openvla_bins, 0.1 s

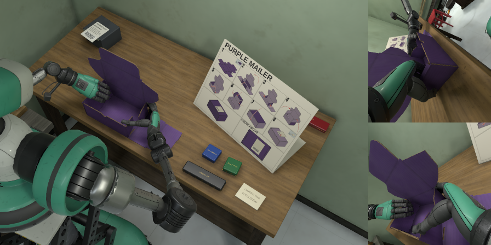R -186 -41 1498, -84 -35 42, 53 -70 47, 96, tips 26 -17 120, 21 113 120, 4 111 122, -12 114 117, -28 106 101. L -335 -106 1573, 32 14 94, -82 -46 35, 32, tips 15 -24 124, 21 -70 125, 4 -70 125, -12 -71 121, -27 -73 109. Base. Camera 2103, 0 -54 -84

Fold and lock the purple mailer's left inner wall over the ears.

128 128 128 128 128 128 250 128 128 128 128 128 128 128 128 128 128 128 128 128 128 128 128 128 128 128 128 128 82 128 128 128 128 128 128 128 128 128 128 128 128 128 128 128 128 128 128
